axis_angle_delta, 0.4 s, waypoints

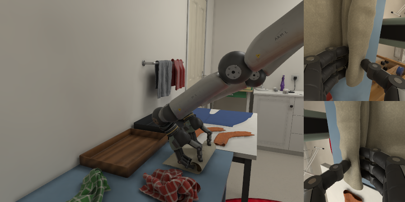R 478 -118 41, -60 14 -78, 79 1 -61, 14, tips 0 -16 142, 23 16 145, 0 15 145, -23 16 145. L 480 63 39, -61 -14 -78, -79 0 61, 24, tips 0 20 143, 23 -20 146, 0 -21 146, -23 -17 145. Camera 283 869 448, 43 -88 -19, -90 -44 0

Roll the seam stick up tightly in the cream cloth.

right position: 0.3 -0.1 -0.4; rotation: -0.27 -0.92 -0.28 0.3; gripper: 2.2; thumb: 0.0 -0.6 0.3; index: 0.0 0.3 0.1; middle: 0.0 0.3 0.1; ring: 0.0 0.3 0.1
left position: 0.4 0.0 -0.2; rotation: 0.56 -0.76 -0.33 0.1; gripper: 2.7; thumb: 0.0 0.3 0.1; index: 0.0 -0.2 0.1; middle: 0.0 0.0 0.1; ring: 0.0 -0.2 0.1
